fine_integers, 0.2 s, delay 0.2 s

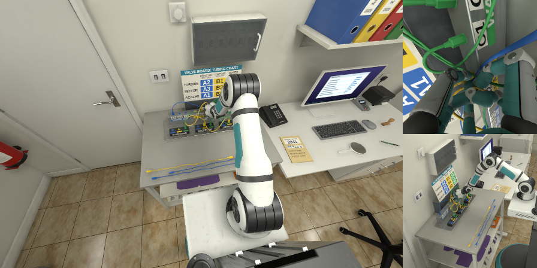R 797 -41 948, 78 4 -63, -26 93 -27, 15, tips 0 -7 145, 26 -8 108, 16 21 108, -10 9 145, 20 7 93. Base. Camera 13 172 1732, 58 -12 -81, -20 -98 0
79723,-4091,94822,-4473,22101,-1607,1541,0,-738,14481,2588,-840,10839,1607,2142,10780,-970,861,14470,2032,683,9288,0,0,0

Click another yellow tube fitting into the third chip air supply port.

79608,-3988,94120,-4143,22317,-1758,67,0,431,13928,2600,-821,10854,1611,2151,10775,90,-457,13444,1991,650,9372,-2,7,0
